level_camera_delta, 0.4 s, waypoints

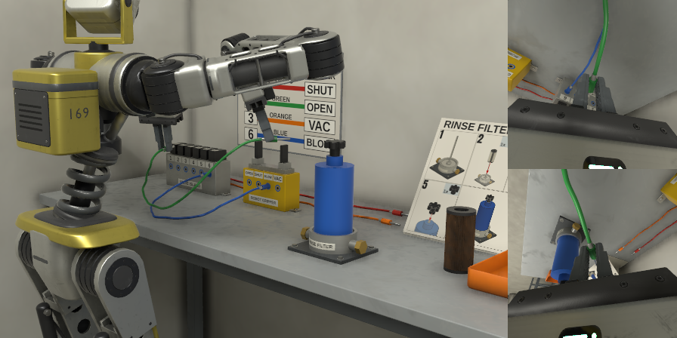R 34 237 1673, 34 94 -1, 2 0 100, 13. L -243 313 1992, 9 97 22, -92 0 39, 13. Base. Camera 475, 0 18 98, 100 0 0

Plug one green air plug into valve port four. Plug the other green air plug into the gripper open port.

R447524636500453501487 L501475561500523500487 B500500500
